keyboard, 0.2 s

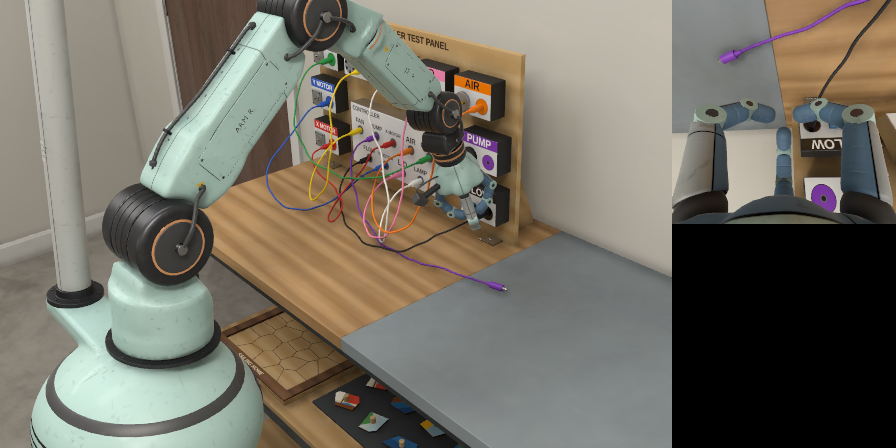R 217 717 1395, 31 93 18, -3 -17 98, 22, tips 0 -19 132, 17 10 133, -16 9 133. Base. Camera 828, -3 45 89, 100 7 0

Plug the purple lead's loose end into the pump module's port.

> d5 s13 k2 e15 j3
